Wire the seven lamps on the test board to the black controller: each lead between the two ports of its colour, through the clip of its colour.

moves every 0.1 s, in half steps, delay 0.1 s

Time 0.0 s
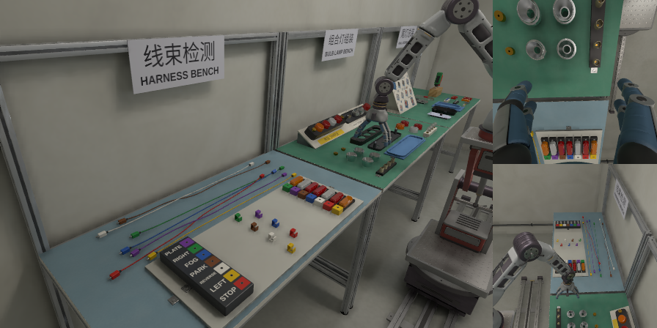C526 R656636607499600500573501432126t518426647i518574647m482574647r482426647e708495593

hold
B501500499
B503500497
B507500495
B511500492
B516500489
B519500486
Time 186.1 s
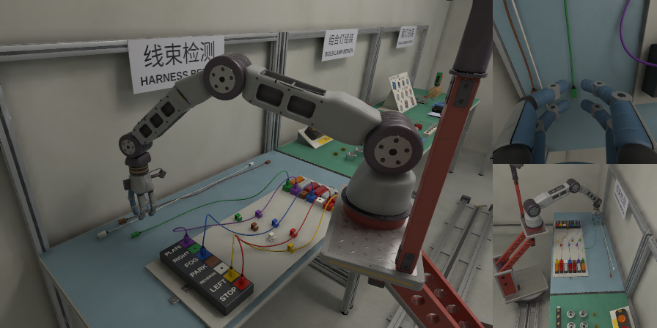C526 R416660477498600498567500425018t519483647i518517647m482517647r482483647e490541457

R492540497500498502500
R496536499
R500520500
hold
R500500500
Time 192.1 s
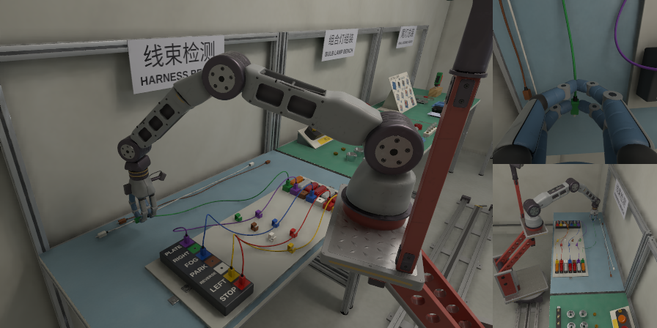C526 R420657474501600501569500428000t518498645i518507646m482511645r482489645e490539454

R544382465510500488500
R547378461513498486500
R550380458513498486500
R552382458513498484500
R552388454515498482500
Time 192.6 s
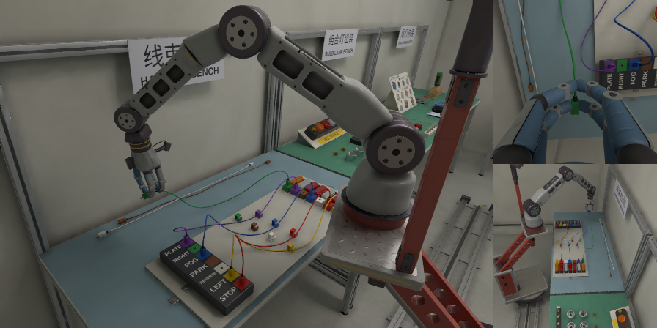C526 R432626465510599511570501428000t518498645i518507646m482511645r482489645e500512445

R555392452515498482500
R557402453515498482500
R557412453517498483500
R553426452517498483500
R550440456515498482500
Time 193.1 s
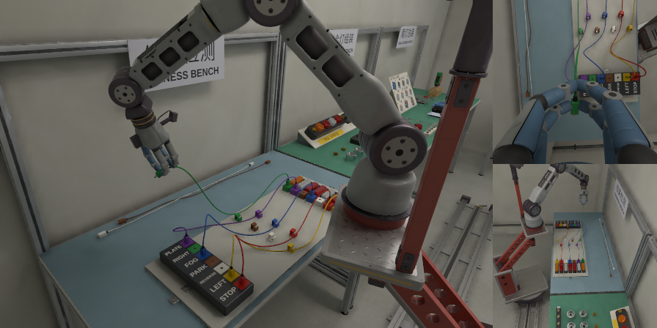C526 R447601453524594525571501430000t518498645i518507646m482511645r482489645e512495433

R544458465513498484500
R540472470513498486500
R530488477510498490500
R523498484508500491500
R518506491505500495500
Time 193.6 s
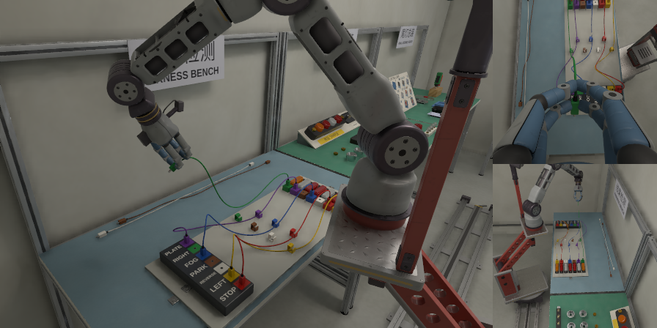C526 R458593445533587536573500431000t518498645i518507646m482511645r482489645e518490425

R513512496503500496500
R508514499
R504516501500500498500
R502512500
R502510500
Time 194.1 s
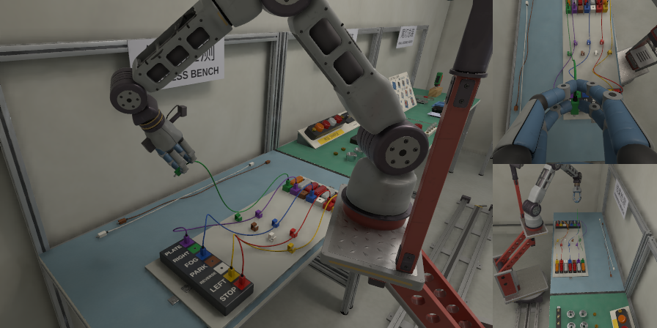C526 R460596445536586537573500431000t518498645i518507646m482511645r482489645e517490424

R502508500
hold
R500504502
hold
hold
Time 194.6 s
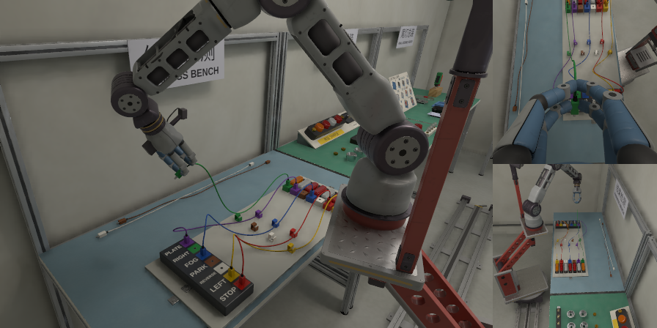C526 R461597445536586537573500431000t518498645i518507646m482511645r482489645e516491424

hold
hold
hold
hold
hold
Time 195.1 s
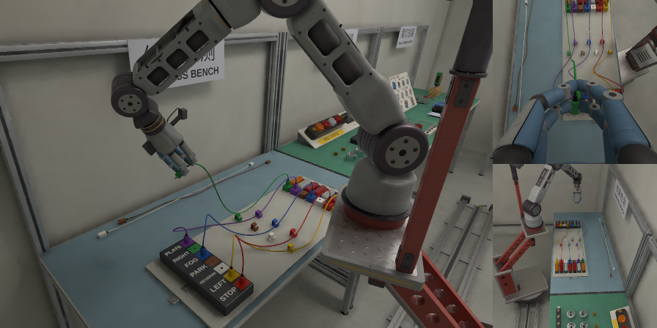C526 R461597445536586537573500431000t518498645i518507646m482511645r482489645e516491424

hold
R502490498
R505482495
R507480493
R507486493
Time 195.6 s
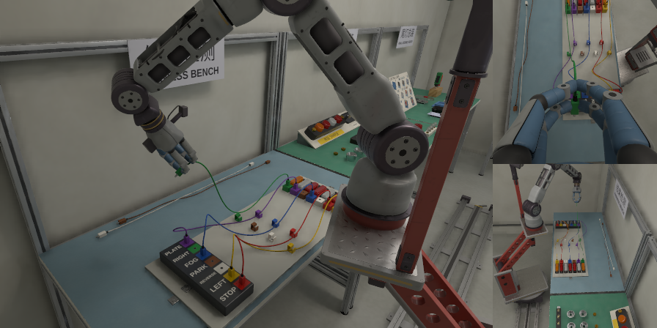C526 R461595444535586537573500431000t518498645i518507646m482511645r482489645e517490424

R507490495
R507492493
R507498495
R505500495
R503504496
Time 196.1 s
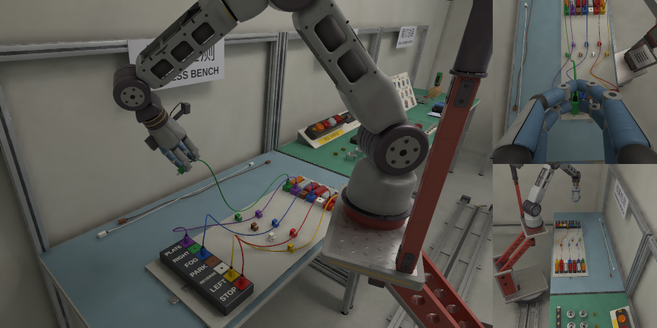C526 R463593443536586537573500431000t518498645i518507646m482511645r482489645e520488423

R502504498
hold
R500502500
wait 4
R500506502
R500512502
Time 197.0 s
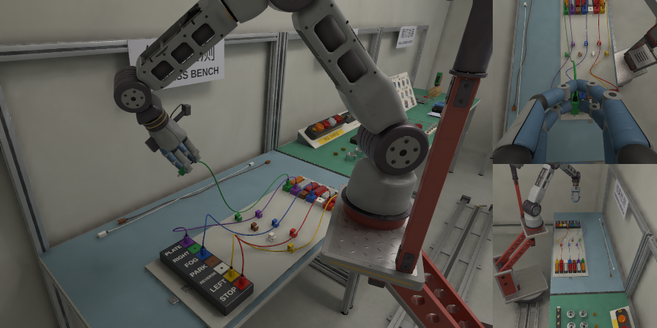C526 R463594442536586537573500431000t518498645i518507646m482511645r482489645e519488423

R500516500
R500516500
R498516502
R497516504
R495514505
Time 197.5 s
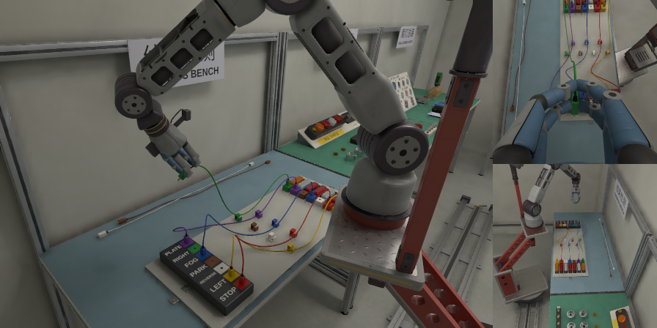C526 R463597443536586537573500431000t518498645i518507646m482511645r482489645e518490423

R493510507
R488508508
R486506510
R486506512
R488504512
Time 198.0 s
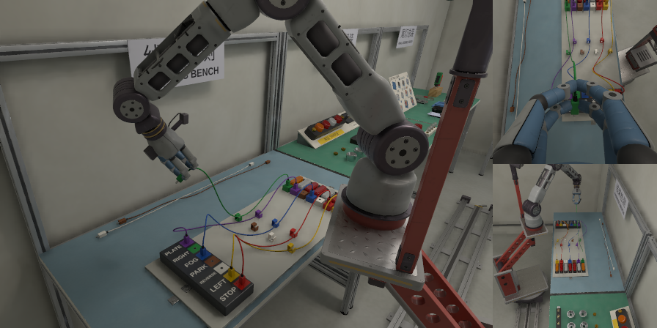C526 R461600445536586537573500431000t518498645i518507646m482511645r482489645e515492424

R488504510
R486506510
R488508510
R490510510
R490514509
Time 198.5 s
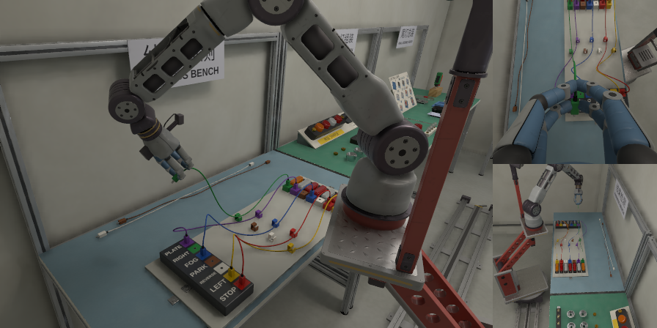C526 R458602447536586537573500431000t518498645i518507646m482511645r482489645e513494425

R493520507
R493524505
R493524505
R495516505
hold
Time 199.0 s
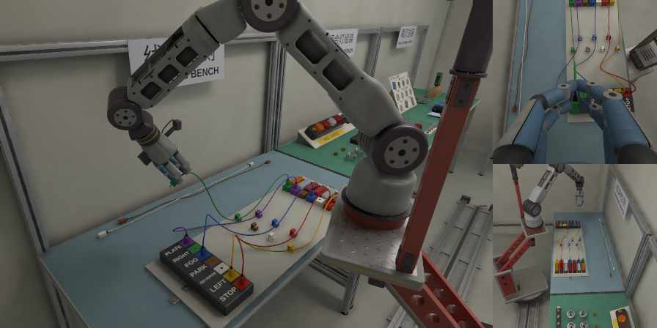C526 R455607449536586537573500431000t518498645i518507646m482511645r482489645e509498426

R500502500
hold
hold
hold
hold
R500502498502500500500
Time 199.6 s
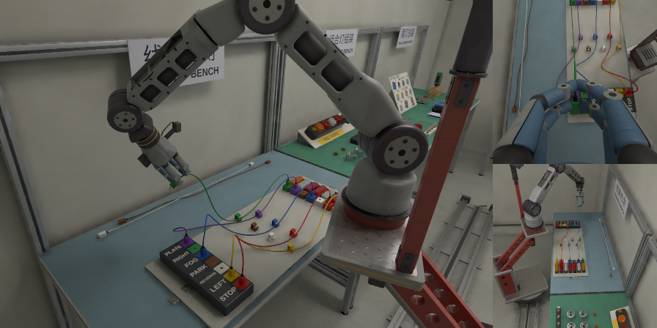C526 R455608449536586537573500431000t518498645i518507646m482511645r482489645e509498426

R501514494507500495500
R502534486512500488500
R503564472522500477500
R506588463532500469500
R507606457539498464500
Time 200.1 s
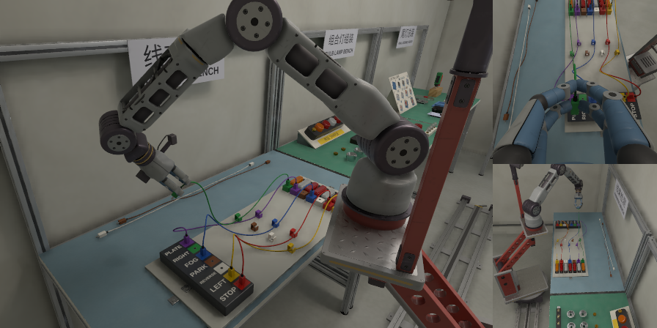C526 R456616446545576547573500431000t518498645i518507646m482511645r482489645e503506423

R509610461541498462500
R511606469541500462500
R515600484541500462500
R520584501538500466500
R520570514534500469500
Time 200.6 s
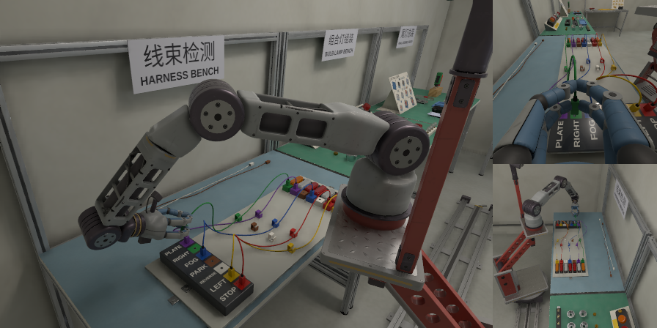C526 R460642439564537568573500431000t518498645i518507646m482511645r482489645e485547409

R519554517524500476500
R516544515519500481500
R512534512515498486500
R508530512510498490500
R505518507505500495500
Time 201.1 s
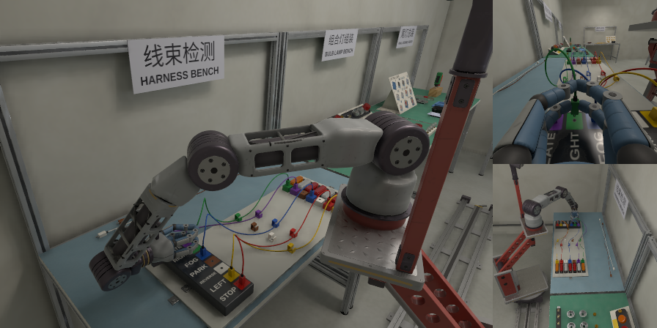C526 R464654443568511572573500431000t518498645i518507646m482511645r482489645e483576408

R502506502502500498500
hold
hold
hold
hold
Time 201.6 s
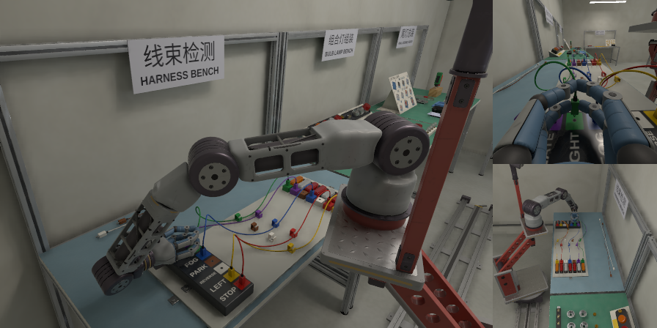C526 R464655443568508573573500431000t518498645i518507646m482511645r482489645e483580409

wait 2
R500504500
R498508500
R498512500
R500512502
R504512503
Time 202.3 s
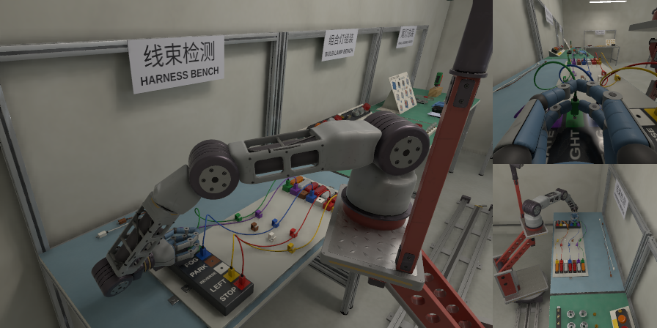C526 R464657443568509573573500431000t518498645i518507646m482511645r482489645e484581409

R504510503
R502508500
R500506500
R498508500
R496510501
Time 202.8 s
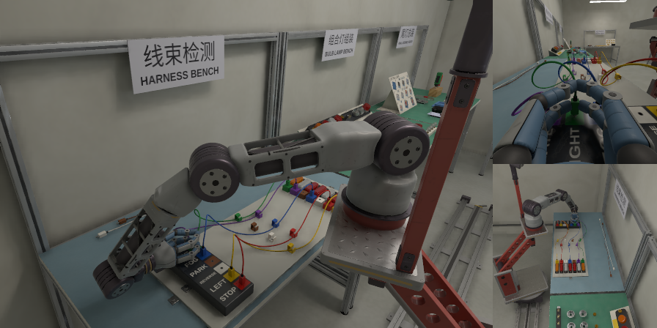C526 R464658443568508573573500431000t518498645i518507646m482511645r482489645e484583409

R496512501
R498516502m500448450
R500518500
R500518502
hold
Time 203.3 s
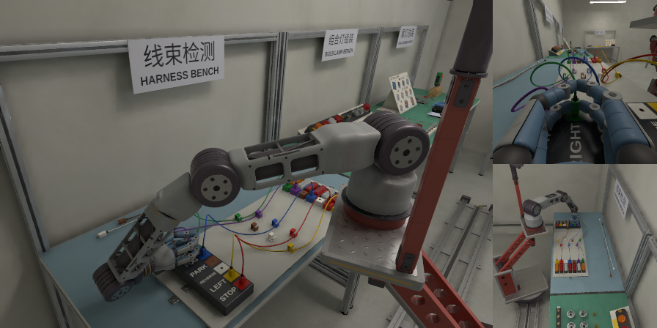C526 R464660443568508572573500431000t518498645i518507646m482511645r482489645e484587409

hold
hold
R500506500t500537468i500448449m500449455r500548458
R500502500t500521484i500464473m500464477r500534478
Rt500497498i500494495m500491496r500509497
R500502500500500502500t500487501i500509500m500504501r500496502
